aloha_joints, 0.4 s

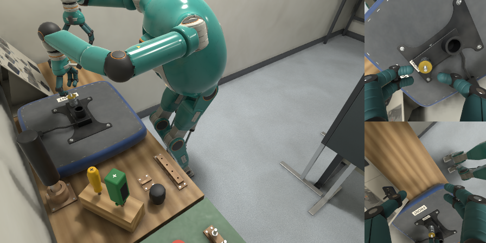R joints 86 63 -38 119 97 -112 -78, 418 -188 990, 0 0 -100, -89 46 0, 75, tips 0 -47 145, 12 46 147, -12 46 146. L joints 102 43 -65 87 -92 97 123, 532 71 921, 0 2 -100, 54 84 1, 41, tips 0 30 129, 12 -28 131, -12 -28 131. Torso joints 425. Base. Camera 552 987 1523, -38 -63 -68, -87 49 4
[1.781, 0.750, -1.141, 1.514, -1.608, 1.691, 2.142, 0.33, 0.000, 0.030, 0.129, 0.012, -0.028, 0.131, -0.012, -0.028, 0.131, 1.508, 1.104, -0.667, 2.079, 1.693, -1.959, -1.359, 0.60, 0.000, -0.047, 0.145, 0.012, 0.046, 0.147, -0.012, 0.046, 0.146, 0.425, 0.000, 0.000, 0.000]

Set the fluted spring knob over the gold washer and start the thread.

[1.816, 0.755, -1.124, 1.504, -1.579, 1.726, 2.139, 0.34, 0.000, 0.031, 0.130, 0.012, -0.030, 0.131, -0.012, -0.030, 0.131, 1.508, 1.103, -0.667, 2.079, 1.692, -1.959, -1.359, 0.60, 0.000, -0.047, 0.146, 0.012, 0.046, 0.147, -0.012, 0.046, 0.146, 0.425, 0.000, 0.000, 0.000]
